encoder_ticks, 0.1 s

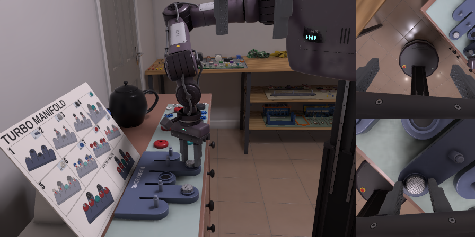R joints 83 52 -109 109 -68 -12 132, 408 -219 43, 0 0 -100, 25 -97 0, 38. L joints 148 9 -131 83 -74 59 151, 505 86 436, 0 0 -100, 0 -100 0, 110. Torso joints 873. Camera 861 425 475, -51 -79 -35, -83 56 -5
2996,2634,810,3290,1271,1916,3545,38,3727,2150,561,2988,1207,2720,3764,110,873

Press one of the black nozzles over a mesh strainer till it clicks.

3004,2642,816,3301,1260,1921,3550,38,3727,2150,561,2989,1207,2720,3764,110,873
